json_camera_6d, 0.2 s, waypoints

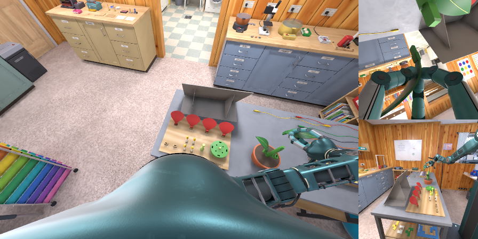R 545 66 616, -17 -47 87, -68 -59 -45, 1, tips 0 -11 152, 7 4 150, -7 4 150. Base. Camera 819, 0 -53 -85
{"arm": {"position": [0.545, 0.066, 0.616], "rotation": [-0.719, 0.660, 0.219, -0.675, -0.586, -0.448], "gripper": 0.001, "thumb": [0.000, -0.011, 0.152], "index": [0.007, 0.004, 0.150], "middle": [-0.007, 0.004, 0.150]}, "base": [0.000, 0.000, 0.000]}

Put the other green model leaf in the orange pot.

{"arm": {"position": [0.551, 0.118, 0.609], "rotation": [-0.771, 0.611, 0.183, -0.625, -0.668, -0.405], "gripper": 0.000, "thumb": [0.000, 0.010, 0.138], "index": [0.000, -0.010, 0.142], "middle": [-0.002, -0.009, 0.144]}, "base": [0.000, 0.000, 0.000]}
